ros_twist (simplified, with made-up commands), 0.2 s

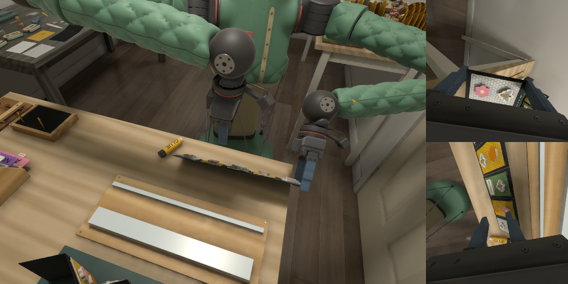R 667 -120 155, 0 1 -100, 96 -29 0, 34. L 734 83 44, 73 -21 -65, 63 -18 76, 107. Camera 1097 -152 585, -68 0 -73, -2 100 3

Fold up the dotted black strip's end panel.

right_twist: {linear: {x: -0.025, y: 0.059, z: 0.008}, angular: {x: 0.00, y: 0.00, z: 0.00}}
right_gripper: {position: 0.034}
left_twist: {linear: {x: -0.028, y: 0.009, z: 0.020}, angular: {x: -0.22, y: -0.67, z: 0.00}}
left_gripper: {position: 0.097}
